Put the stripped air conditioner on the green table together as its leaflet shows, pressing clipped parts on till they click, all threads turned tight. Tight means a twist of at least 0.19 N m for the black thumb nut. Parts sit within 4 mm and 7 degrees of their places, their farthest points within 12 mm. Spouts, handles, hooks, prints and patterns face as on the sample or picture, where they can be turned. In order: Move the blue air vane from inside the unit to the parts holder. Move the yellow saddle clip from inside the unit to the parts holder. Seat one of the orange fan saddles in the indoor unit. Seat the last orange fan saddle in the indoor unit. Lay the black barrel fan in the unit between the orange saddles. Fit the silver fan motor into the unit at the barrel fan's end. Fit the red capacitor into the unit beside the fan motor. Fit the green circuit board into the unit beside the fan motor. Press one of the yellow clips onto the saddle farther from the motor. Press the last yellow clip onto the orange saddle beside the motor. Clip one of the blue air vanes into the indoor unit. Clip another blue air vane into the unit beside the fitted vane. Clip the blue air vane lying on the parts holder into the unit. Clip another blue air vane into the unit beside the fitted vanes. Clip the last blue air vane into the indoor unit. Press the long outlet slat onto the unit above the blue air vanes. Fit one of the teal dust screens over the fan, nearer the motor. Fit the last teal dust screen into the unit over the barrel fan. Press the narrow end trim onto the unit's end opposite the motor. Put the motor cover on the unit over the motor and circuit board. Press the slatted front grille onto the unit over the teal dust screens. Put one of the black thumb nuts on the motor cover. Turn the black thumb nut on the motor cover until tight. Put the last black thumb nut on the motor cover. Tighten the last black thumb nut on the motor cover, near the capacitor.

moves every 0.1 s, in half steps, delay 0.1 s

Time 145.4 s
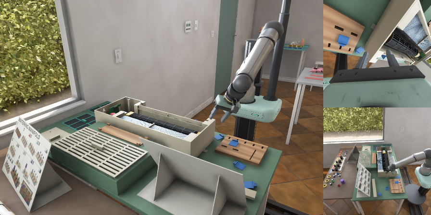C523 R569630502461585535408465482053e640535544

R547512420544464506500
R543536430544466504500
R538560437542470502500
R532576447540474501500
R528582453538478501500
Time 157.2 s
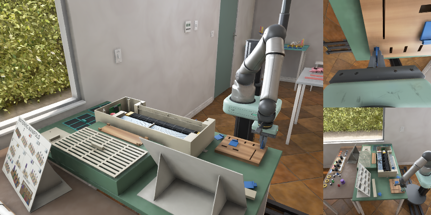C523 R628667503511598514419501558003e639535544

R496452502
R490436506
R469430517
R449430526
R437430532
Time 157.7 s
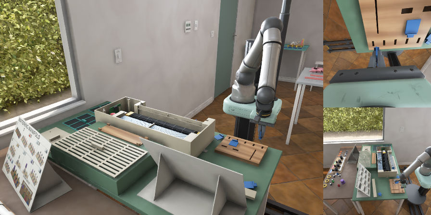C523 R621650507511599513419501558003e637526556

R433432536
R431438535
R427444537
R420456541
R416470543e481490523
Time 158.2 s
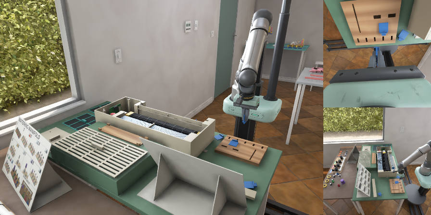C523 R601633518511598513419501558003e629518570

R412484545
R410496545
R408500547
R410502547
R410500547
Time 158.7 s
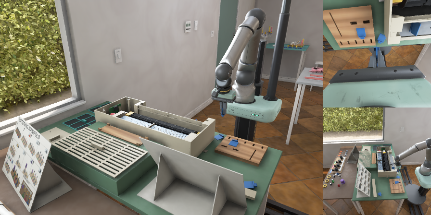C523 R576631531511598514419501558003e622518571

R408500545
R408504545
R410510545502500502500
R412518547
R414524545e453526476
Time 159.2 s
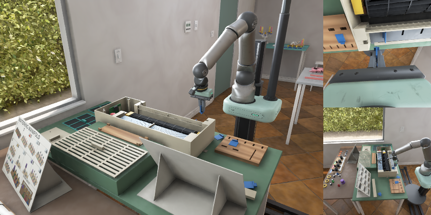C523 R551634544511598514419500558003e609522568

R416528543e449530476
R421528539e447530482
R437524534
R455518522
R475510513
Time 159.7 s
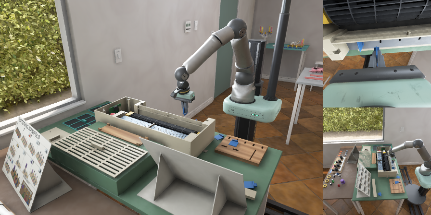C523 R531640554511598514419500558003e596530563

R490504506
hold
hold
hold
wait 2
R500510500500502502500
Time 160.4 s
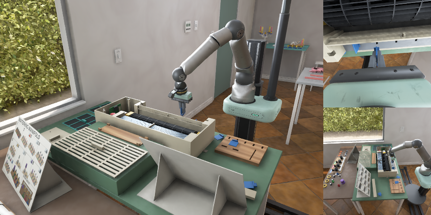C523 R530641554510598514419500558003e595530563

R500526500
R500542500
R500554500
R500550500
R500538500
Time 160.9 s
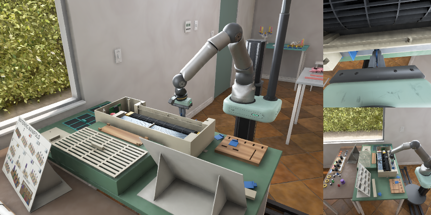C523 R530652554510598514419499559003e591535560

R500526500
R500520500
R500518500
R500518500
R500518500
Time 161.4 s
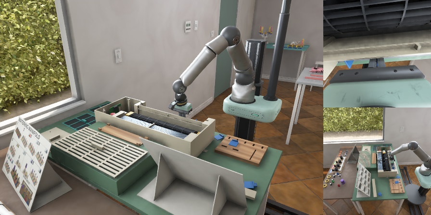C523 R530657554510598514419500559003e589538558

R500524500
hold
hold
R500510500
R500496500
R500494500
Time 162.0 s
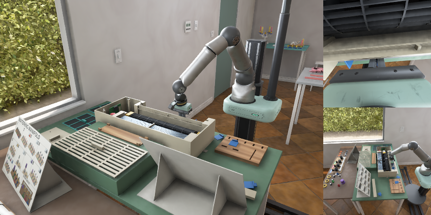C523 R530657554510598514419500559003e589538558

hold
hold
R500496500502500502513
R500498500
hold
R500502500500500500500
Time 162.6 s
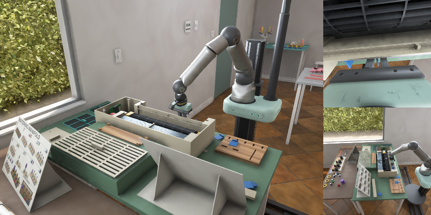C523 R530657554509598515419499559016e589537558

hold
hold
hold
R500488500
R500472500
R500454500
